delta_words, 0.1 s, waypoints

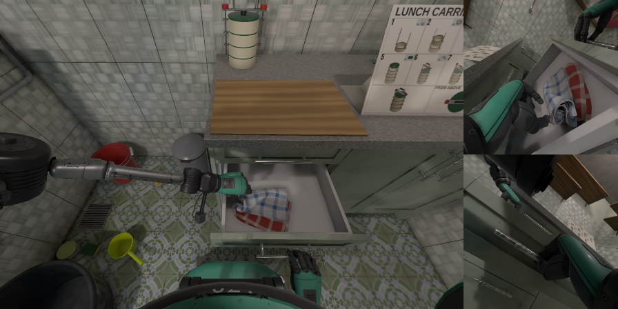R 197 644 81, 0 54 84, 0 -84 54, 0, tips 15 45 122, 21 52 126, 4 46 123, -13 48 123, -28 58 110. L 38 582 269, 28 93 25, -96 29 2, 15, tips 15 -26 124, 15 -68 125, 7 -43 74, -10 -40 66, -21 -39 60. Base. Head 0 45. Camera 1289, 0 79 61, 100 0 0

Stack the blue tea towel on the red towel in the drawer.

R right 2 up 1 tipaway 0 open 1t504528484i498474486m500498498r501499499l501497499 L right 2 down 3 away 1 ccw 2 open 1t500500500i500500500m500500499r500500500l500499499 B500500500
